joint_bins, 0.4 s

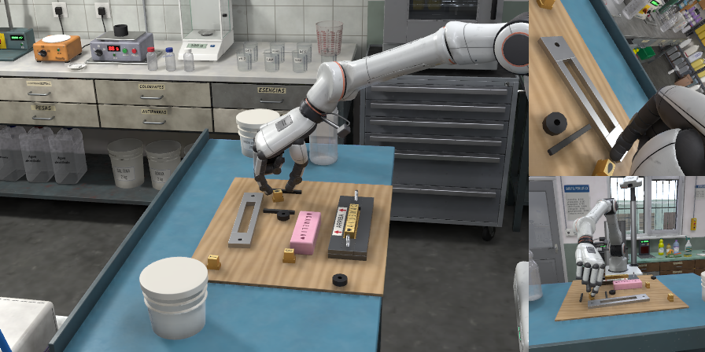R joints 19 22 92 20 41 -79, 725 -162 44, 9 -20 -98, 91 42 -1, 15, tips 22 40 176, 22 91 177, 9 62 102, -14 57 91, -30 56 82. Torso joints 436. Base. Camera 359 1329 795, 23 -87 -43, -97 -24 -4

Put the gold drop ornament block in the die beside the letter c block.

128 129 130 130 126 127 21 128 129 129 128 127 129 128 128 131 128 128 130 128 128 130 128 128 128 128
